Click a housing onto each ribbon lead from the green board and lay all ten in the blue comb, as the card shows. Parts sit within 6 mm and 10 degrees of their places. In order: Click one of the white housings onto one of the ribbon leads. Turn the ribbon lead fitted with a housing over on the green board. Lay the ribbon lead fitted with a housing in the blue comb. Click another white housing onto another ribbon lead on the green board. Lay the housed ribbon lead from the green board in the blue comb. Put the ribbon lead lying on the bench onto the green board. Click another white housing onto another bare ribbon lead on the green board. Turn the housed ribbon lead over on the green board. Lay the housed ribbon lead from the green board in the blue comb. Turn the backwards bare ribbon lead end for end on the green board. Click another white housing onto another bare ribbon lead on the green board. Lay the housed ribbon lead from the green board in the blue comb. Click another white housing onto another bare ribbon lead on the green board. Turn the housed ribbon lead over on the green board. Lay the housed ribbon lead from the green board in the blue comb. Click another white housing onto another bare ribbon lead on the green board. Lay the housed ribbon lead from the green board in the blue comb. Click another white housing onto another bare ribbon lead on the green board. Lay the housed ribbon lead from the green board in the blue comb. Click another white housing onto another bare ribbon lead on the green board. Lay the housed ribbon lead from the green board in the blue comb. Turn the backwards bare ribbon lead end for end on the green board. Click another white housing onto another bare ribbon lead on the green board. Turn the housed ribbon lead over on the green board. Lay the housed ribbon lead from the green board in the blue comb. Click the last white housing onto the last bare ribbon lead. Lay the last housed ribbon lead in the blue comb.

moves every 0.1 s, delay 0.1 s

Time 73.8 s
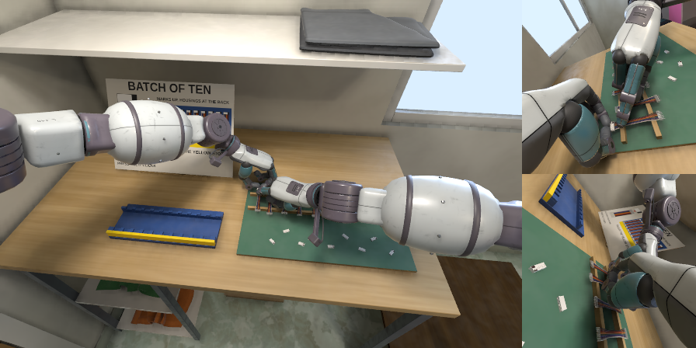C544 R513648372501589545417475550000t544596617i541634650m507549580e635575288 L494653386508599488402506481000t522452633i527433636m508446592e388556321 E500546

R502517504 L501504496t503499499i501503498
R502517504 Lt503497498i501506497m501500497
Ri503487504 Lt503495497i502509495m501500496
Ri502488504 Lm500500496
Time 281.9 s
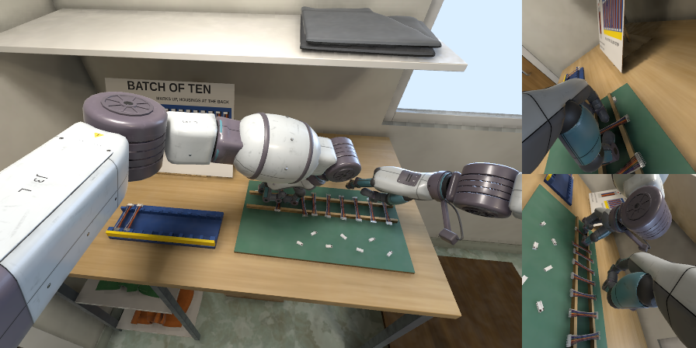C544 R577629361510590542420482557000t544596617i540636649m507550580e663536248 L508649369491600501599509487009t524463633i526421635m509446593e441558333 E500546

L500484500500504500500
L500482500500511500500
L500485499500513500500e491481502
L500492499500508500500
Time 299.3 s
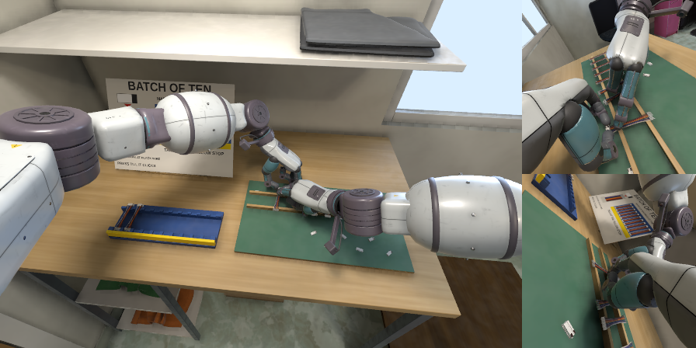C544 R528648368508588546425475561000t544596617i540636650m507550580e642561286 L511650382492598480401494511004t524461634i527429636m509444579e412562329 E500546

Ri504484504 Lt501496498i501503498
Lt500500501i500501500
Lt500501500i500499500
Lt500501500
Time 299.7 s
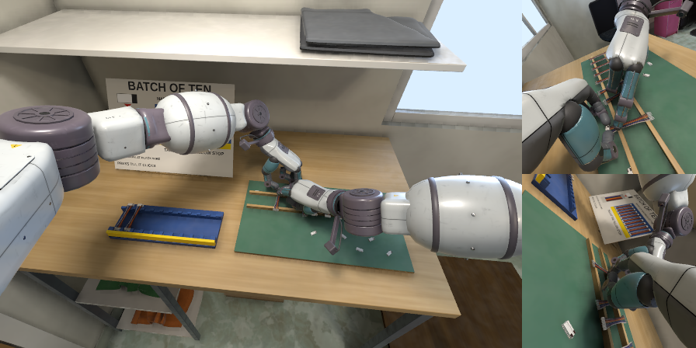C544 R528648368508588546425475561000t544596617i540636650m507550580e642561286 L511651382492598480401494511004t524461634i527429636m509444579e412562329 E500546

Lt500501499i500498500
Lt500502500i499498500
Ri503485504 Lt500505500i499494500m500501503
Lt500503500i499493499m500501507
Lt500501500m500500507
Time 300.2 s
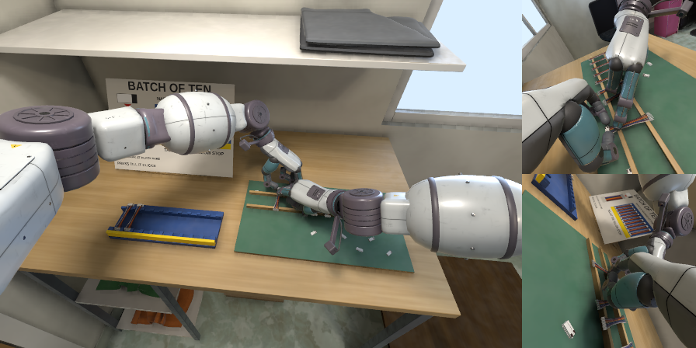C544 R528648368508588546424475561000t544596617i540636650m507550580e642561286 L511651382492598480401494511010t524465634i526424636m509445580e412562329 E500546

R501515501 Lt500498499i500498499m500500508
Lt500498500m500500507
Lm500501506
Ri504485504 L500502504500498498500
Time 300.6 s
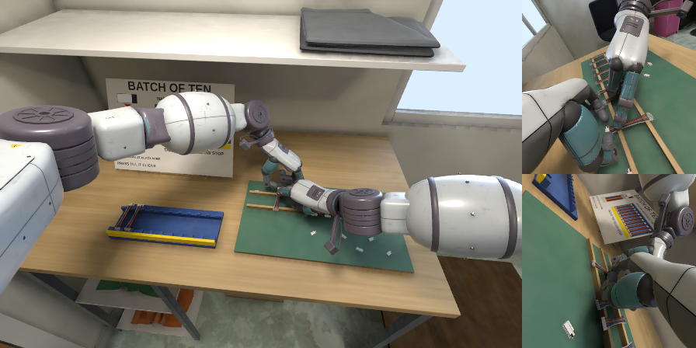C544 R528648368508588546424475561000t544596617i540636650m507550580e641561287 L511651382492598480401494511010t524464633i526420635m509445591e412562329 E500546

L500502509502494495500
L499503512504490492500
L499503513505489491500
L499503509503491493500
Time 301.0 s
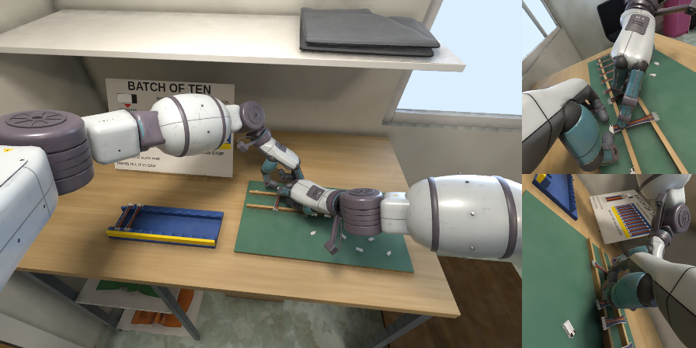C544 R528648368508588546424475560000t544596617i540636649m507550580e641561286 L511651385501599483400501502010t524463634i526420635m509446593e406564326 E500546

Ri505485505 L500502506502496496500
hold
hold
hold
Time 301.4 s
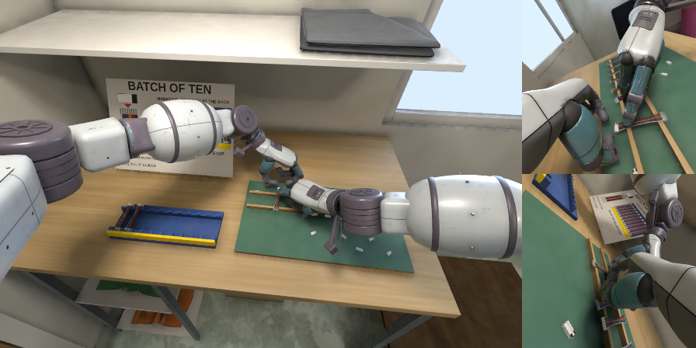C544 R528648368508588546424475561000t544596617i540636650m507550580e641561287 L511651387507599486400506496010t524463634i526420635m509446593e404566325 E500546

hold
hold
Ri505485504 L500504502
hold
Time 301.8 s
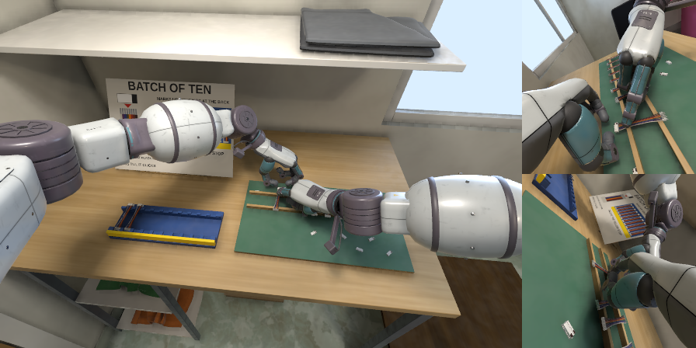C544 R528648368508588546424475561000t544596617i540636650m507550580e641561287 L511651387507599486400506496010t524463634i526420635m509446593e404566325 E500546

hold
hold
Ri505486504
Lt500498500i500503500
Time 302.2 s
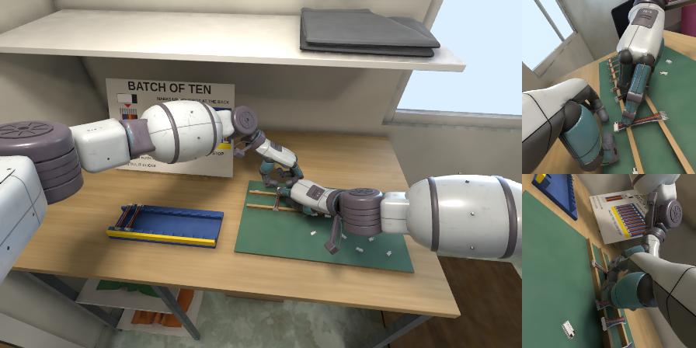C544 R528648368508588546424475561000t544596617i540636650m507550580e641561287 L512651387507599486400506496010t524463634i526420635m509446593e404566325 E500546

R501516500 L499503502t500496500i500505500
R501517500 L499504502
L500504502t500496499i500505500
L501504502499499500500i500505500
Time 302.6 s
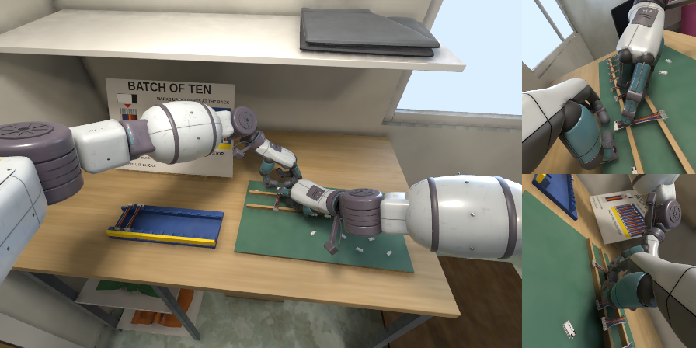C544 R528648368508588546424475561000t544596617i540636650m507550580e641561286 L511652387507599486400506496003t524459633i527426635m509446593e404566325 E500546

R501518501 L500504502t500497500i500505500
Ri505486504 Lt500497500i500505500
L499503501t500497500i500505500
R501518501 Lt500496500i500505500
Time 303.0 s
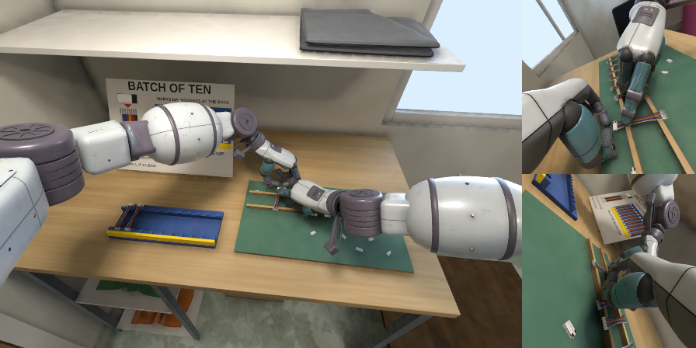C544 R528648369507588546425475561000t544596617i540636650m507550580e641562286 L511653387507599486400506495000t524456633i527432636m509446593e404567325 E500546

Ri505486504 Lt500496500i500503500
L499502502500500500500t500496500
R501518501 Lt500496500
Lt501500500
